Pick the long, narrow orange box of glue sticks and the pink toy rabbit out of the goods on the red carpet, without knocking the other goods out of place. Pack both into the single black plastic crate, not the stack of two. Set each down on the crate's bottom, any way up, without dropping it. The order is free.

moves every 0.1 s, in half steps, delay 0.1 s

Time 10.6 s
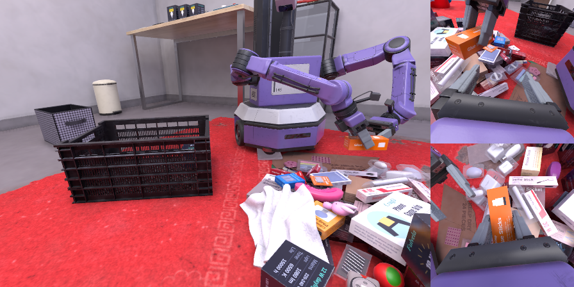C520 R624565425557582492486500401044e525494472 L640570453412536468468507595094e709487521

R422478476501532499500e441458517
R409476472501538499500e438448524
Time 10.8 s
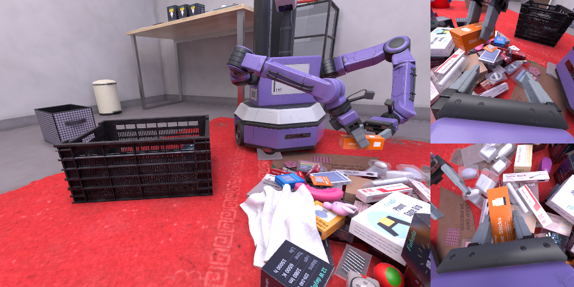C520 R617564423557581487477500403044e520491473 L640570453412536468468507595094e709487521

R399472471499544499500
R394472469499546499500
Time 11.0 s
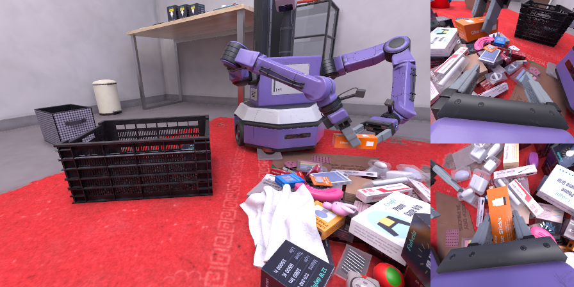C520 R608561420555581479464500407044e514485476 L640570453412536468468507595094e709487521

R392470470499546499500
R392470470500546500500
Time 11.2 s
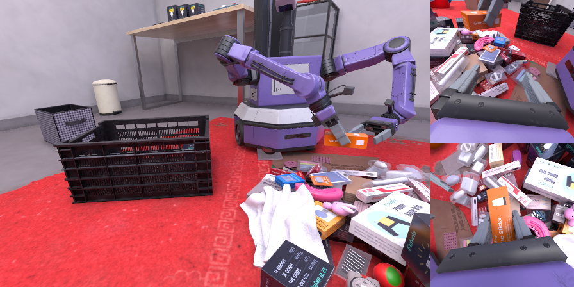C520 R599559418552580471451500413044e509481479 L640570453412536468468507595094e709487521

R391470472500546500500
R389472470500546500500e465446544
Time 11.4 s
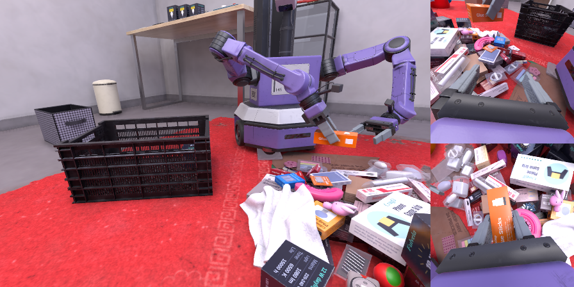C520 R589556415548580464440500420044e504476483 L640570453412536468468507595094e709487521

R388474472500546500500
R387474473500546500500
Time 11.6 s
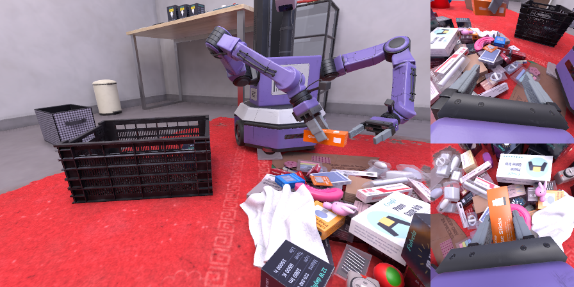C520 R577553412541580456427501432044e501471487 L640570453412536468468507595094e709487521

R386474478499546501500
R386474480499546501500
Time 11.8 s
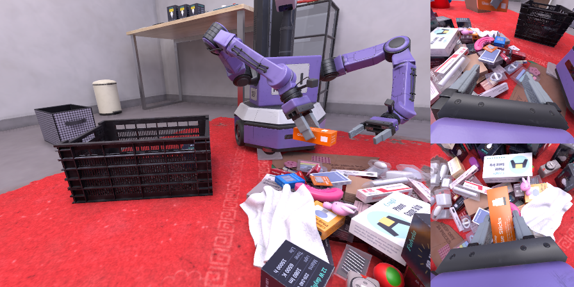C520 R569551411537580452420501440044e499468491 L640570453412536468468507595094e709487521

R384474482499548501500e493454547
R385474485499548501500
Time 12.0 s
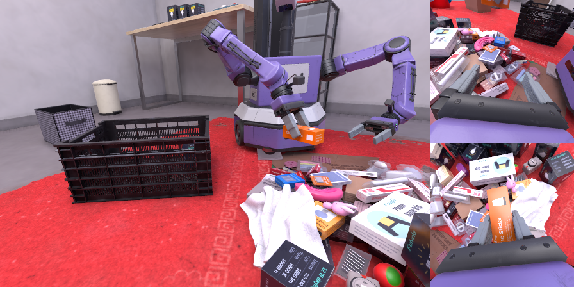C520 R559549409530580447412501452044e497464495 L640570453412536468468507595094e709487521

R383474486499548501500
R382476491499546501500
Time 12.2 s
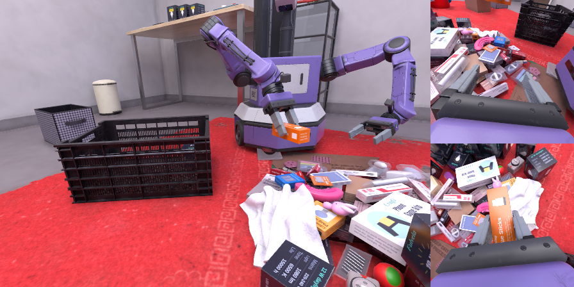C520 R549547408522579443406501466044e496461499 L640570453412536468468507595094e709487521

R381478492499546501500
R379478496499548501500e499472537
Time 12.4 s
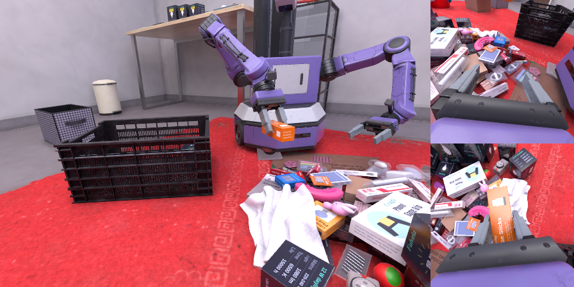C520 R539545408514579440402501479044e495459503 L640570453412536468468507595094e709487521

R380476499499548501500e502472534
R378478503499548501500e502474534
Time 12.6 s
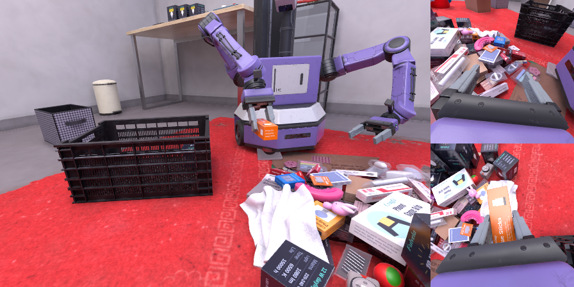C520 R528543408505579439400501493044e495456506 L640570453412536468468507595094e709487521

R377480508500548503500
R377482513500548503500
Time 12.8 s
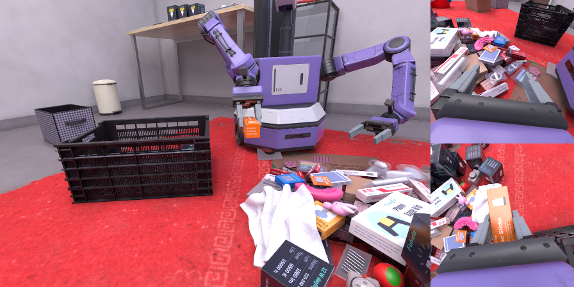C520 R517542408496579439400501508044e494454509 L640570453412536468468507595094e709487521

R376482518500546503500
R375482522500546503500
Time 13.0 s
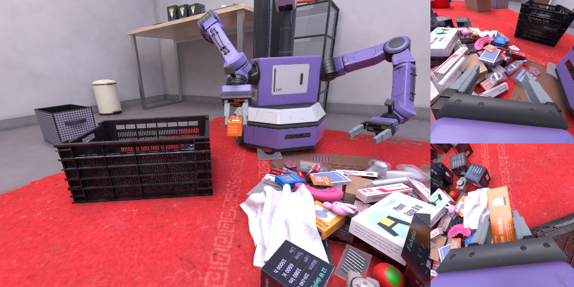C520 R504540411485579440403501525044e493453512 L640570453412536468468507595094e709487521

R373484528500548503500e500486527
R373486536500548503500e504486525
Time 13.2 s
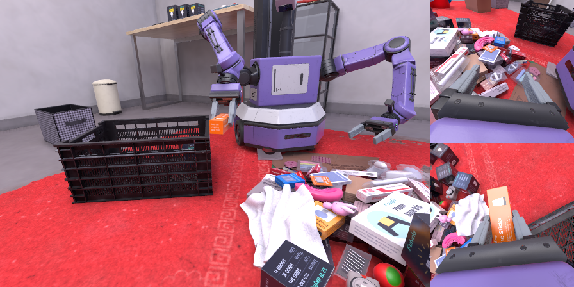C520 R493539413477579443408501539044e493452515 L640570453412536468468507595094e709487521

R373488542500548503500e501486525
R372490549501548501500e503488524
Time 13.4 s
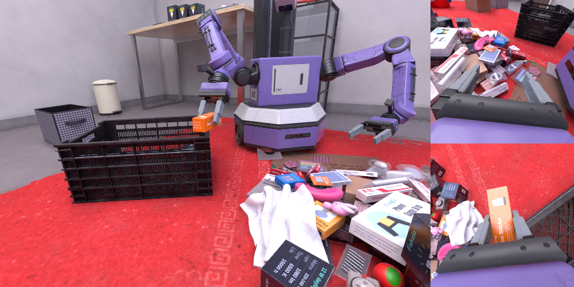C520 R482538417469579447414501552044e493451517 L640570453412536468468507595094e709487521

R371492556501546501500e519480517
R370494563501546501500e535474512
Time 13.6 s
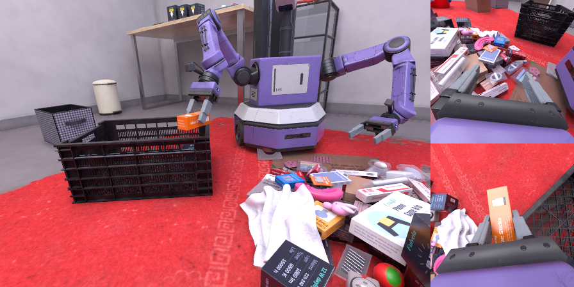C520 R474538421464579451420501560044e493450519 L640570453412536468468507595094e709487521

R373494569501546501500e538476505
R373494572501546501500e528482501
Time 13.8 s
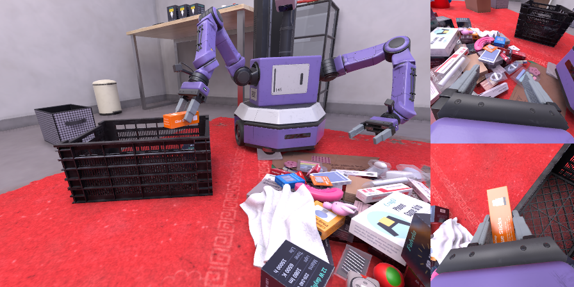C520 R462538427458579456429501571044e496448520 L640570453412536468468507595094e709487521

R375496573501544501500e518490500
R376498574503544503500e518494489
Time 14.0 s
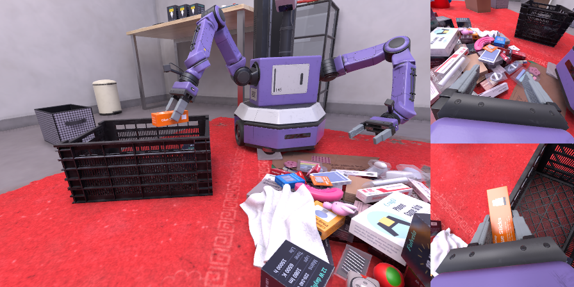C520 R449538435451580464442501582044e498447521 L640570453412536468468507595094e709487521

R376504574503544503500e523500475
R379516571501542501500e519508458
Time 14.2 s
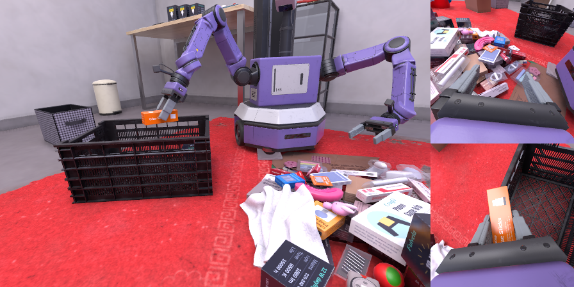C520 R441538440448580470451500587044e499447519 L640570453412536468468507595094e709487521

R384534565501540501500e500520455
R397560558501534499500e480536450
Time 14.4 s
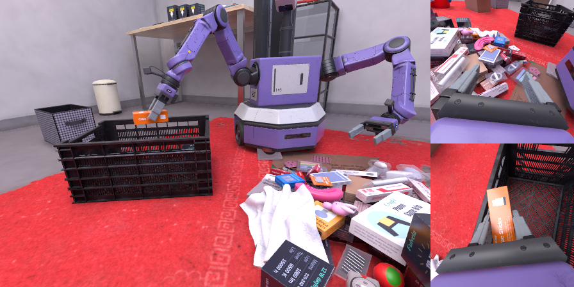C520 R430541446445580477462500593044e499448515 L640570453412536468468507595094e709487521

R412584547501530499500e466550445
R431606532500520500500
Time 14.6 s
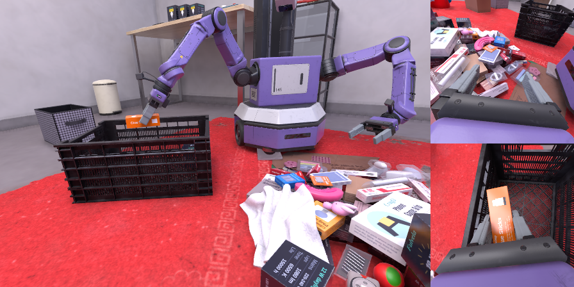C520 R422548451444581483471500596044e496452511 L640570453412536468468507595094e709487521

R450620520501512501500
R468628509501506501500
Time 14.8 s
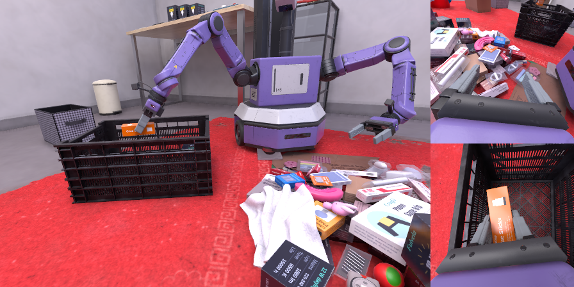C520 R417558453443581486476500597044e493458505 L640570453412536468468507595094e709487521

R477632501
R483634498501500499500
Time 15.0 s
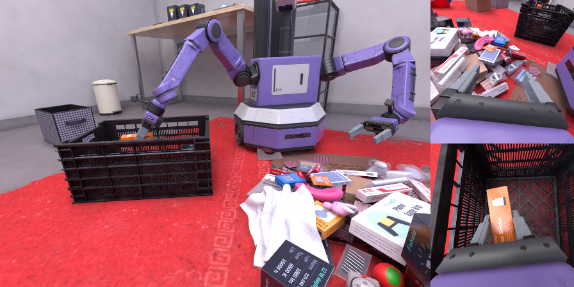C520 R415570453442581487478500597044e491465499 L640570453412536468468507595094e709487521

R486634495
R487624496
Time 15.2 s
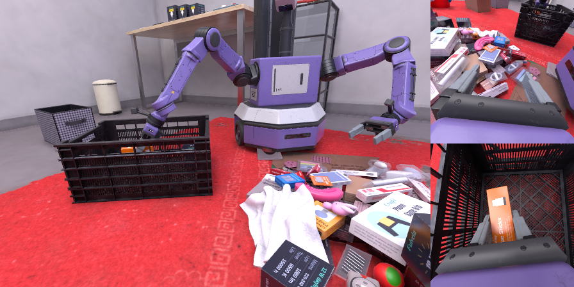C520 R413582453443581488478499597044e489474493 L640570453412536468468507595094e709487521

R490612496499498499500
R493596496
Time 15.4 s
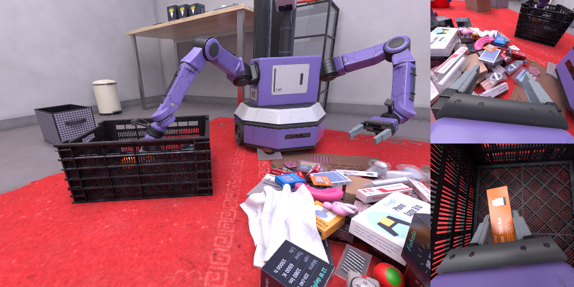C520 R412592453443581488478499597044e488483489 L640570453412536468468507595094e709487521

R493580496
R494560497
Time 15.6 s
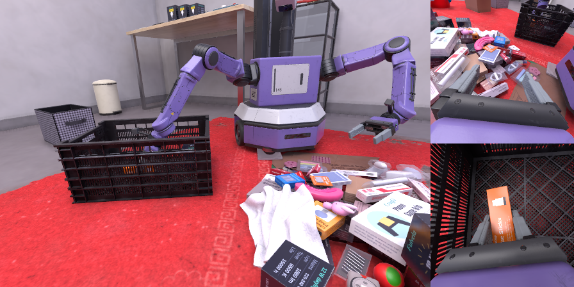C520 R411600453444582487477500597044e488490487 L640570453412536468468507595094e709487521

R496542499500500500500
R499524499
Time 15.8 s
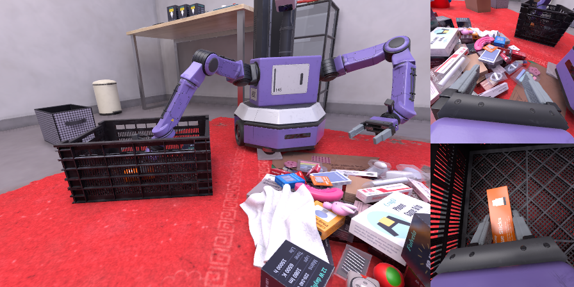C520 R411604453444582487477500597044e487494486 L640570453412536468468507595094e709487521

hold
hold
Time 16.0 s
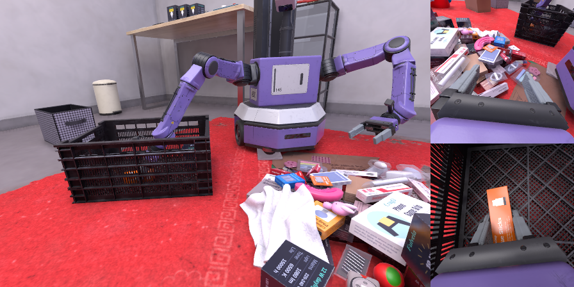C520 R411606453444582487477500597044e487495486 L640570453412536468468507595094e709487521

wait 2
R501500499
R501504499
R501510499
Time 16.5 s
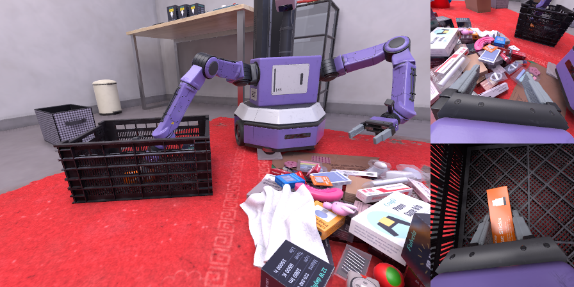C520 R411606453444582487477500597044e487495486 L640570453412536468468507595094e709487521

R500512500
R500500500
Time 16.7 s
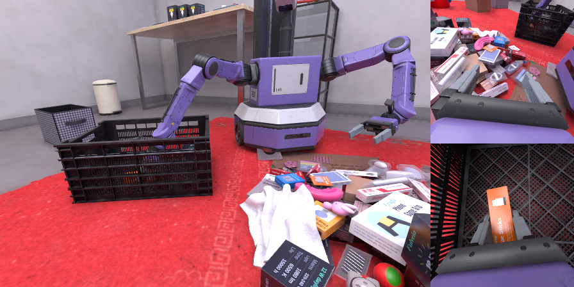C520 R411606453444582487477500597044e487496486 L640570453412536468468507595094e709487521

hold
hold
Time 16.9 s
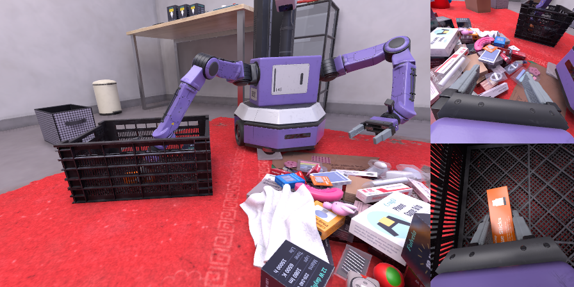C520 R411606453444582487477500597044e487496486 L640570453412536468468507595094e709487521

hold
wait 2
R500500500500500500522
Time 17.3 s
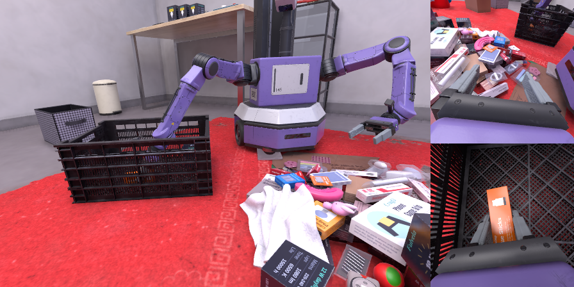C520 R411606453444582487477500597044e487496486 L640570453412536468468507595094e709487521

hold
hold
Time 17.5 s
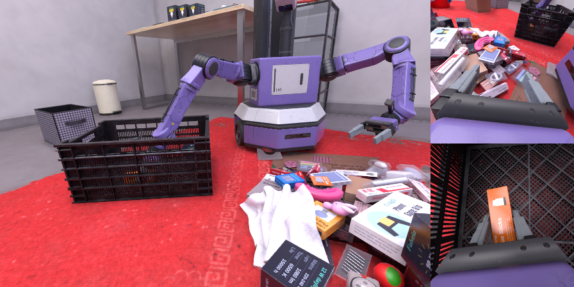C520 R411606453444582487477500597066e487496486 L640570453412536468468507595094e709487521

hold
R500496500
R503482500
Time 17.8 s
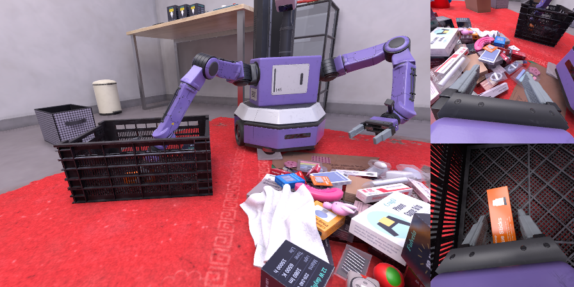C520 R411606453444582487477500597066e487496486 L640570453412536468468507595094e709487521

R506464500
R511440499
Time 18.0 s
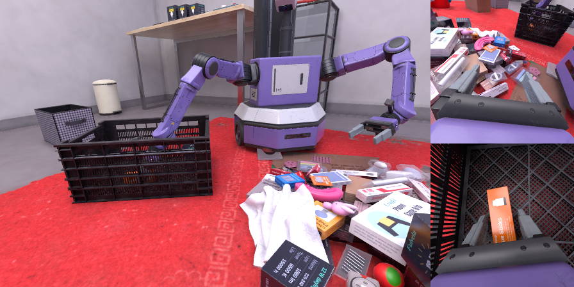C520 R411604453444582487477500597066e488493486 L640570453412536468468507595094e709487521

R517418499
R521396500
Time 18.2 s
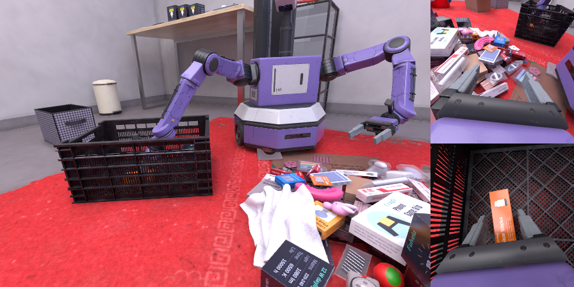C520 R412599452444582487477500597066e489487487 L640570453412536468468507595094e709487521

R524378500
R524370500
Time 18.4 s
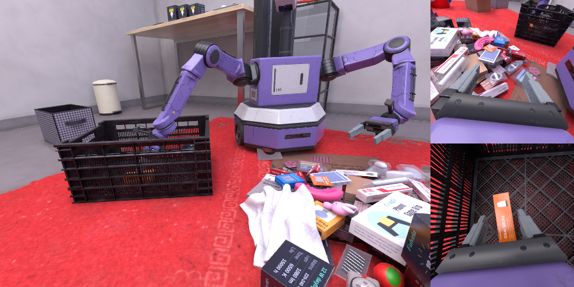C520 R414589452444582487477500597066e490477491 L640570453412536468468507595094e709487521

R527366500
R527366500501500501500e522406568
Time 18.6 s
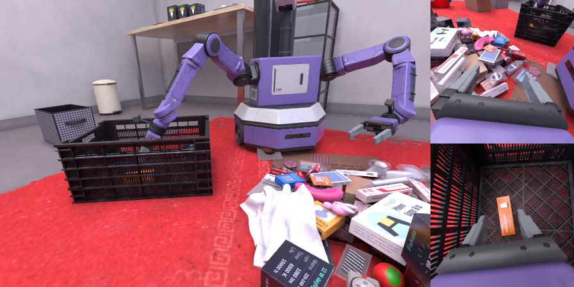C520 R416578452444581487477500597066e491468497 L640570453412536468468507595094e709487521

R532366497501498501500e528414568
R542372489500494500500e532422569
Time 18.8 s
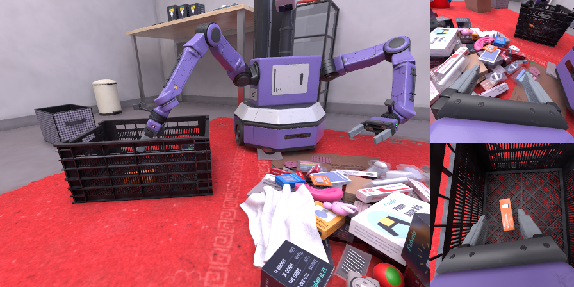C520 R419566452443581486477500597066e493460503 L640570453412536468468507595094e709487521

R556380480500488500500
R575394465500478500500
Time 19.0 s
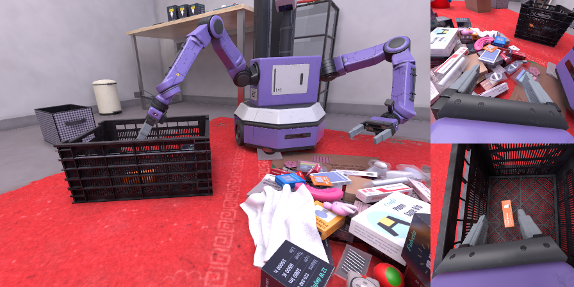C520 R423554451443581485475500597066e496453509 L640570453412536468468507595094e709487521

R590412451501470501500
R603438439500462500500
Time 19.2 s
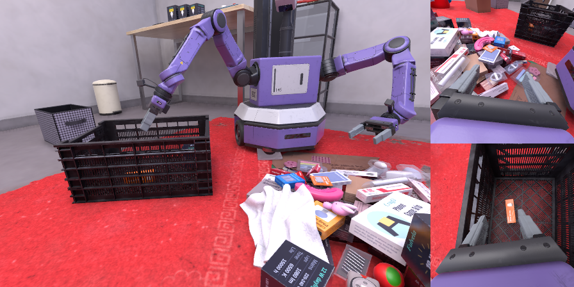C520 R431543447445581480466500594066e500449514 L640570453412536468468507595094e709487521

R611462430500456500500
R617484427500454500500
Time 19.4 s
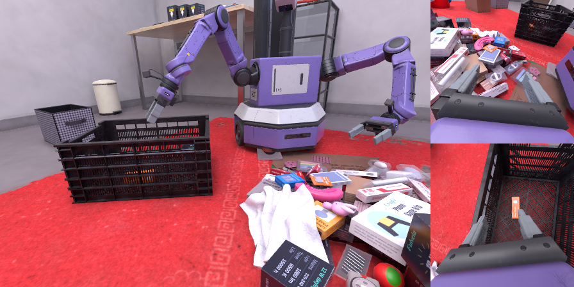C520 R441539441448581473454500589066e502446516 L640570453412536468468507595094e709487521

R618496426500454500500
R618504426500452500500e518496489
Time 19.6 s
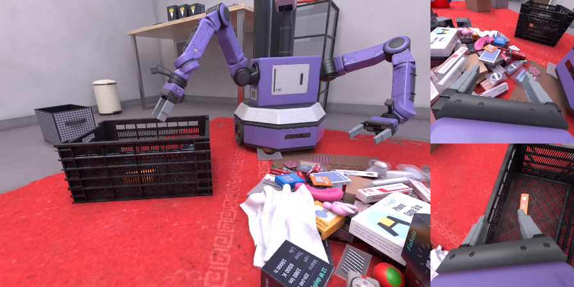C520 R449538436450581468445500584066e504446517 L640570453412536468468507595094e709487521

R617508427500452500500
R618512429497452500500
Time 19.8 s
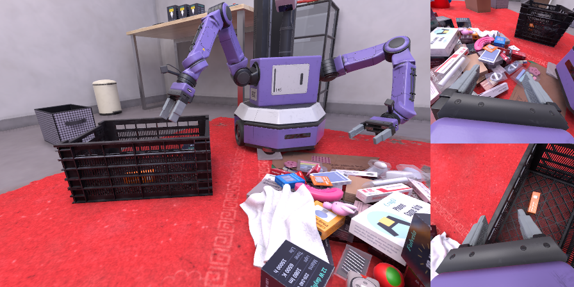C520 R459539430455581461433499575066e506445515 L640570453412536468468507595094e709487521

R620516430497452500500
R624520431499452499500
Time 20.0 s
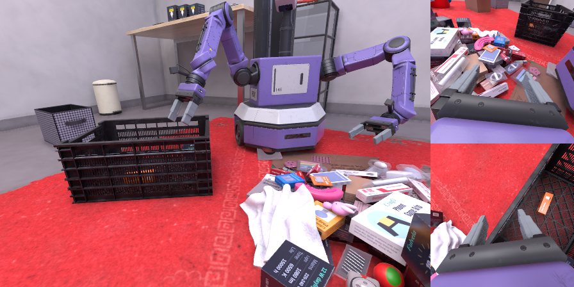C520 R469540423461580455423499564066e507446513 L640570453412536468468507595094e709487521

R624522431499452499500
R625526433497452500500
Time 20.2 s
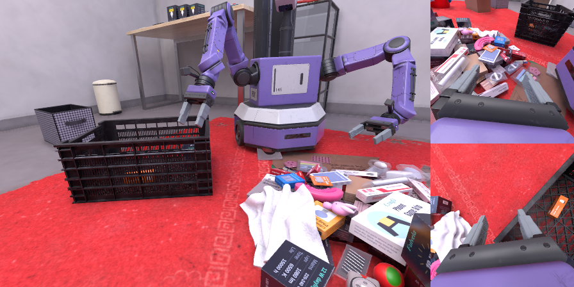C520 R480542417468580449415499553066e507447511 L640570453412536468468507595094e709487521

R625528433497452500500
R627530434497452500500e513526453
